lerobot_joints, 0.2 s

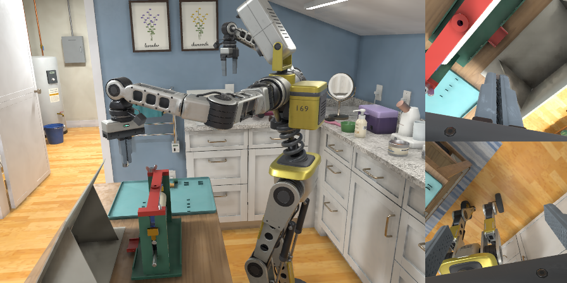R joints 125 50 -87 98 -62 115 -125, 380 -238 482, 0 0 -100, 0 -100 0, 110. L joints 82 93 -69 79 -92 103 -41, 321 611 304, 0 0 -100, 45 89 1, 3. Torso joints 469. Base. Camera -360 1332 635, 45 -84 -28, -88 -47 -2
{"right_j1.pos": 124.5, "right_j2.pos": 50.3, "right_j3.pos": -86.8, "right_j4.pos": 98.2, "right_j5.pos": -61.8, "right_j6.pos": 115.1, "right_j7.pos": -125.0, "right_grip.pos": 100, "left_j1.pos": 82.4, "left_j2.pos": 93.2, "left_j3.pos": -69.2, "left_j4.pos": 79.0, "left_j5.pos": -92.3, "left_j6.pos": 102.7, "left_j7.pos": -41.1, "left_grip.pos": 3, "t1.pos": 468.5, "forward.pos": 0.0, "left.pos": 0.0, "turn_left.pos": 0.0}

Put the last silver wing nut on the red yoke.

{"right_j1.pos": 124.5, "right_j2.pos": 50.3, "right_j3.pos": -86.8, "right_j4.pos": 98.2, "right_j5.pos": -61.8, "right_j6.pos": 115.1, "right_j7.pos": -125.0, "right_grip.pos": 100, "left_j1.pos": 79.9, "left_j2.pos": 101.4, "left_j3.pos": -71.4, "left_j4.pos": 82.1, "left_j5.pos": -89.3, "left_j6.pos": 98.7, "left_j7.pos": -45.7, "left_grip.pos": 0, "t1.pos": 468.5, "forward.pos": 0.0, "left.pos": 0.0, "turn_left.pos": 0.0}
